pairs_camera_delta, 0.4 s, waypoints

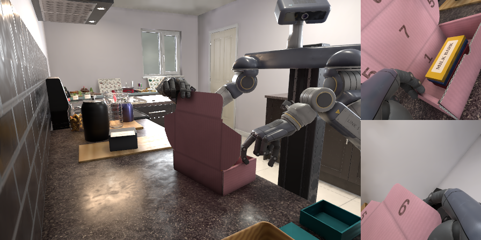R 7 -51 723, 15 76 -63, 19 -65 -74, 68, tips 18 5 125, 23 88 126, 6 88 125, -10 41 66, -21 39 60. L 233 122 678, -16 96 21, 99 15 8, 63, tips 15 -8 124, 24 -86 125, 6 -85 125, -10 -40 66, -21 -39 59. Base. Camera 350, -2 -98 -22

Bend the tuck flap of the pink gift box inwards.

R: position x=+13 y=+4 z=+11 rotation rx=-16.6 ry=-4.5 rz=+21.3 grip=-18 thumb thumb_x=-2 thumb_y=+12 thumb_z=+0 index index_x=+1 index_y=-6 index_z=+0 middle middle_x=+0 middle_y=-6 middle_z=-1 ring ring_x=+0 ring_y=+0 ring_z=-3 little little_x=+1 little_y=+0 little_z=-3 | L: position x=+0 y=+2 z=+1 rotation rx=+0.1 ry=+0.2 rz=-0.4 grip=-1 thumb thumb_x=+0 thumb_y=+0 thumb_z=+0 index index_x=-1 index_y=+2 index_z=+1 middle middle_x=+1 middle_y=-1 middle_z=+1 ring ring_x=+0 ring_y=+0 ring_z=+0 little little_x=+1 little_y=+0 little_z=+0 | base forward=+0 left=+0 turn_left=+0.0
